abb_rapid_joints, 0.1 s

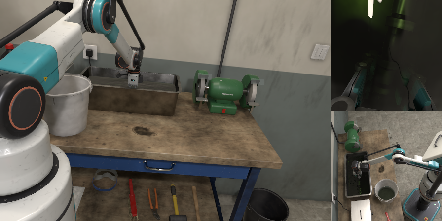R joints -31 73 126 0 90 77, 726 423 29, 0 0 -100, 71 70 0, 33. Torso joints 280. Camera -55 -505 632, 66 58 -48, 69 -71 11
MoveAbsJ [-31.3,72.7,125.9,-0.2,89.9,76.6], vmax, fine, tool0;
g_MoveTo 33.3;
Set_torso [280.2];

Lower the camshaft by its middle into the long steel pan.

MoveAbsJ [-31.2,73.2,126.1,0.1,89.6,76.5], vmax, fine, tool0;
g_MoveTo 55.5;
